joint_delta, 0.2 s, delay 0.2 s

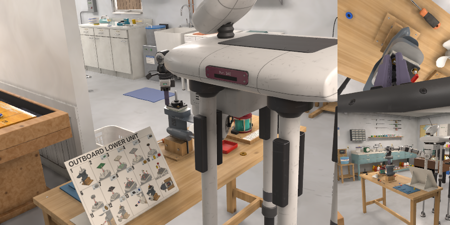R joints 63 107 -92 74 -73 92 -36, 787 -257 280, 0 0 -100, 73 -69 0, 9. Torso joints 655. Base. Camera -610 892 858, 73 -60 -33, -65 -75 -7

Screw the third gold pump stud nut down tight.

R499506489495509492636491 B500500500
